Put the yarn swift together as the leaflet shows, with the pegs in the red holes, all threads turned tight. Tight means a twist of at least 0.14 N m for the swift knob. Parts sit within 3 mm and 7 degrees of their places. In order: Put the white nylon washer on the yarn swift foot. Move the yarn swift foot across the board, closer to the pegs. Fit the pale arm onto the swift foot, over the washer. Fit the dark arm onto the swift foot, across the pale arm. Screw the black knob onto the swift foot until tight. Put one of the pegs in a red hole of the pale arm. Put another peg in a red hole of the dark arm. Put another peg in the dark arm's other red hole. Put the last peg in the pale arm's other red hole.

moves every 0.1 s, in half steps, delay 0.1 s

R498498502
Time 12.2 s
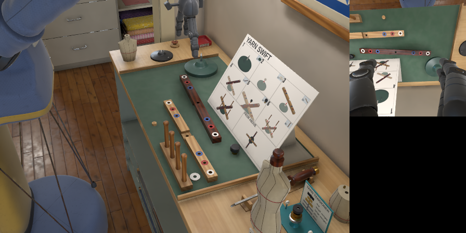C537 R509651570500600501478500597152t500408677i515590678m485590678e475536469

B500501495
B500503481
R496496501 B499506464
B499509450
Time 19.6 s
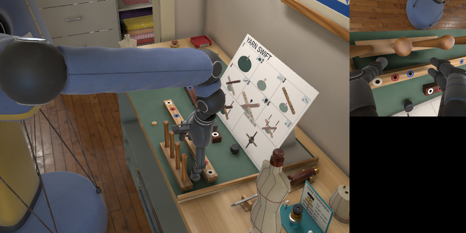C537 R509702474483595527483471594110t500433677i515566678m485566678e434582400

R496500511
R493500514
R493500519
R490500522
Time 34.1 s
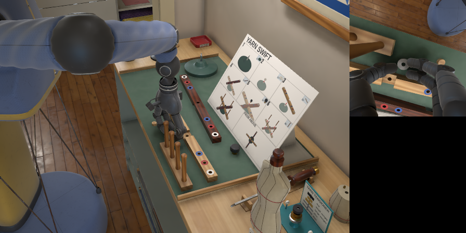C537 R491709510500600500446500584018t500466659i515506661m485507661e453580420

hold
Rt500498501m500500499
Rt500497503i500499499m500498499
Rt500496502i500500499m500500499
Rt500501499
Rm500501500
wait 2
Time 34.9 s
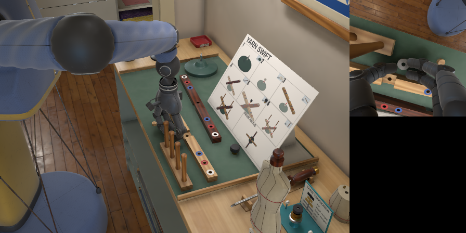C537 R491709510500600500446500584018t500466659i515506660m485506660e453580420

hold
Rt500499501
Rt500498502i500499499m500499499
Rt500499502i500498499m500498499
Rt500500501
hold
Ri500501500m500501500
Rt500501499i500510501m500510501
Ri500522502m500521502
Ri500519501m500519501
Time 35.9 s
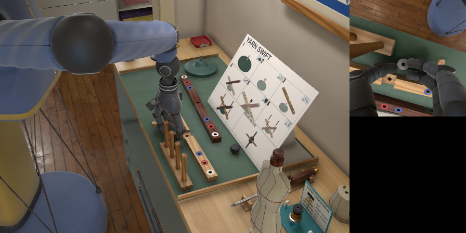C537 R491709510500600500446500584021t500466660i515509659m485509659e453580420

Ri500518500m500518500
Ri500511500m500511500
hold
hold
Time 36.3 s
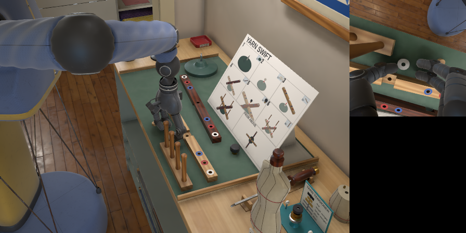C537 R491709510500600500446500584041t500466659i515530660m485530660e453580420

R500498500t500500499
R502498495m500501500
R505500491
R506500493502500499500
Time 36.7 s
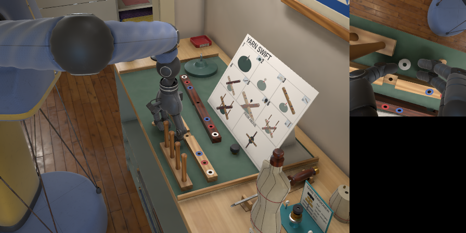C537 R492709510500600500446500584043t500466659i515532660m485531660e452580420

R505498496
R501498497
hold
hold
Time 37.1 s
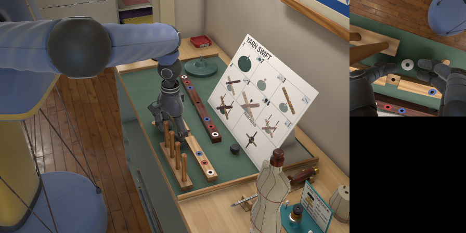C537 R493710508500600501446499584043t500466658i515532660m485532660e451580418

hold
R499502503
R499508503
R498510501
R498510501
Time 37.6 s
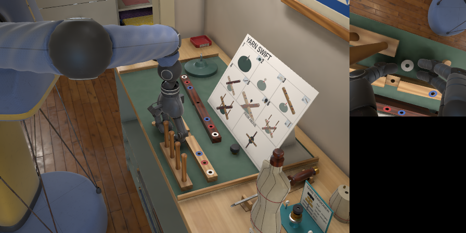C537 R493711508500600501446499584043t500466658i515532660m485532660e452581418

R499508503
R499504503
R499504503
R499502503
hold
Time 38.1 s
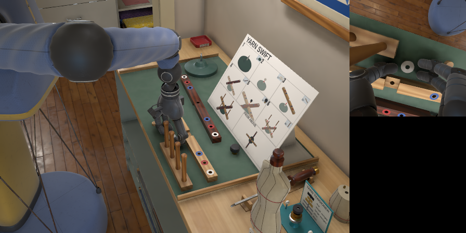C537 R493713508500600501446499584043t500466658i515532660m485532660e452583418

R499500503
Rt500501501
Ri500501501
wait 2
Rt500506500i500495500m500495500
hold
Ri500495500m500495500
R496500502t500503500i500495500m500495500
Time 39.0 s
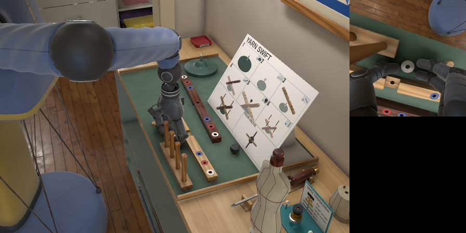C537 R493713508500600501446499584036t500470659i515529660m485529660e452583418

Ri500495500m500495500
Rt500502500i500495500m500495500
Rt500503500i500495500m500495500
Rt500504500i500495500m500495500
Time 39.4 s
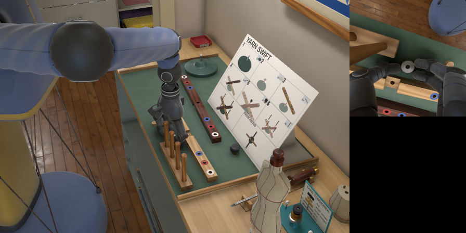C537 R493713508500600501446499584027t500473658i515523660m485523660e452583418

R497500504t500504500i500495500m500495500
Rt500504500i500495500m500495500
Rt500504500i500495500m500495500
Rt500499500i500499500m500499500
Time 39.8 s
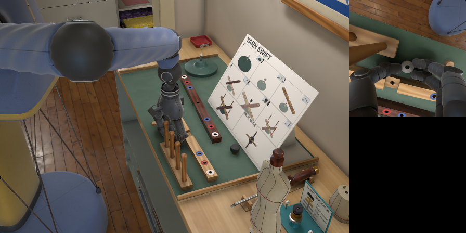C537 R493713508500600501446499584019t500476659i515518660m485518660e452583418

Rt500502499i500499499m500499499
Ri500498498m500498498
Rt500504499i500497499m500497499
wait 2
R498490501
R498478501
R497458504
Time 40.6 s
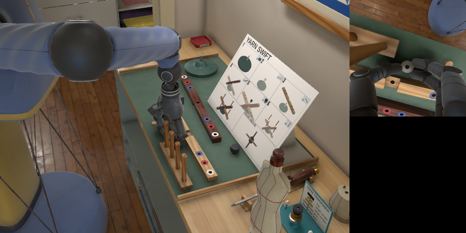C537 R493712508500600501446499584019t500476659i515518661m485518661e452582418

R500444509
R506446526498496501500
R512458550499492503500e520470539
R519470579500486500500e539476566
